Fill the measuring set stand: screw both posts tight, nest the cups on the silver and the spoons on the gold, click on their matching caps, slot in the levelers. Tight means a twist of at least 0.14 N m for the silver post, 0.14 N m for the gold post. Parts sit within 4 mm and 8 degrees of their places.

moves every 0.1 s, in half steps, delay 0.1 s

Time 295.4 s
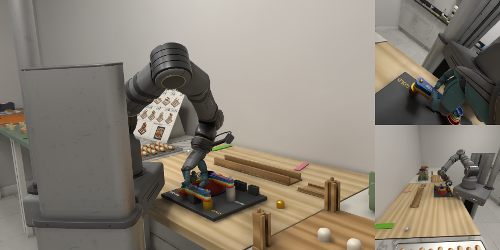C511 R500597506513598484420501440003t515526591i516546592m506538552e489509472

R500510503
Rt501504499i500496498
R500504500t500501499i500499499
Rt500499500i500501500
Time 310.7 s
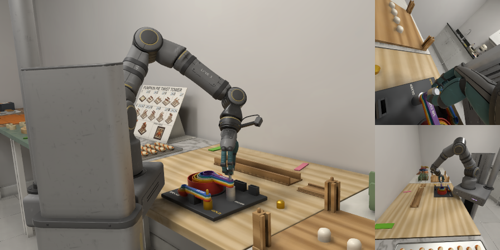C511 R524586512499600497463497407016t514524604i518552606m504553605e468495548

R500508500t500506499i500495498m500498499
R500508500
R499508502
R500506503
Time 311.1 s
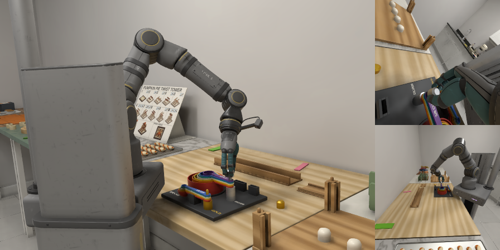C511 R524587512499600497463497407016t513523605i518551605m504552605e469496549

hold
hold
R500500500
hold
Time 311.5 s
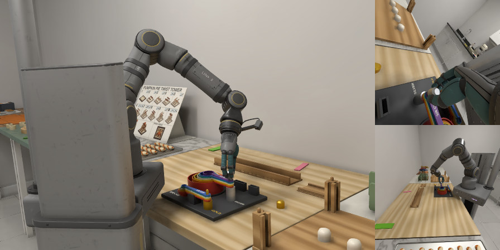C511 R524588513499600497463497407016t513523605i518551605m504553605e469496549

Rt501508498i499494498
R502504501t501512497i499492498m500497499
R502508501
R502512501t501512497
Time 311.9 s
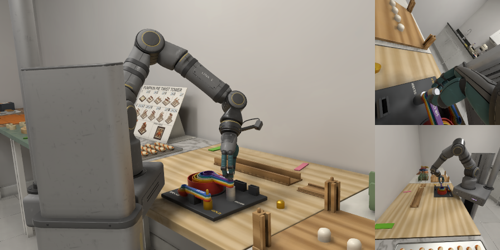C511 R524588512499600497463497407015t513524605i518551605m504552605e469496549

R499514502t501512497i499491497m500496498
R499516502t501514496i499490496
R499516502t501515495i499489496m500495498
Rt501516495
